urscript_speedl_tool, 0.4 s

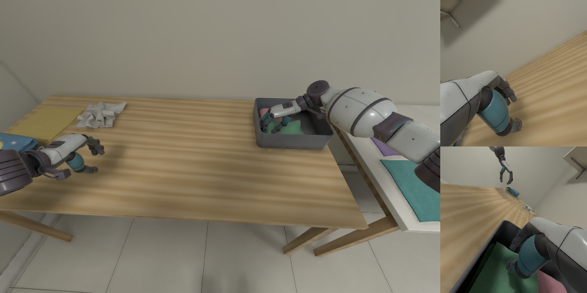R 246 560 603, -23 97 2, -97 -23 4, 25, tips 21 35 153, 30 81 155, 6 80 154. L -437 468 348, -1 97 26, 9 26 -96, 44, tips 21 -26 153, 30 -90 155, 6 -91 154. Base. Head 0 49. Camera 1395, 0 75 66, 100 0 0

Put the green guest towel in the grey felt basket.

speedl(in_tool([0.000, 0.002, -0.005, 0.03, 0.00, 0.00]), a=5) # right
rq_move(178) # right
set_thumb([0.000, 0.000, 0.000]) # right
set_index([0.000, -0.002, 0.000]) # right
set_middle([0.000, 0.006, 0.000]) # right
speedl(in_tool([0.000, 0.000, 0.000, 0.00, 0.00, 0.00]), a=5) # left
rq_move(160) # left
set_thumb([0.000, 0.000, 0.000]) # left
set_index([0.000, 0.000, 0.000]) # left
set_middle([0.000, 0.000, 0.000]) # left
set_base([0.000, 0.000, 0.000])
set_head([0.00, 0.00])
